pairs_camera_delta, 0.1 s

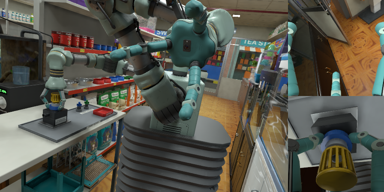R -441 48 959, -14 96 23, 87 1 49, 50, tips 0 -32 146, 29 17 146, -29 16 146. L 26 -47 274, -55 44 -71, -83 -24 50, 142, tips 0 82 147, 71 -41 147, -71 -41 147. Base. Camera 433, 14 -96 -23

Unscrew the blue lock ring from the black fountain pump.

R: position x=+0 y=-1 z=+1 rotation rx=+5.0 ry=-33.6 rz=-8.2 grip=-15 thumb thumb_x=+0 thumb_y=+32 thumb_z=-15 index index_x=-39 index_y=-24 index_z=-26 middle middle_x=+41 middle_y=-21 middle_z=-26 | L: position x=+0 y=+0 z=+0 rotation rx=-0.1 ry=+0.0 rz=+0.0 | base forward=+0 left=+0 turn_left=+0.0
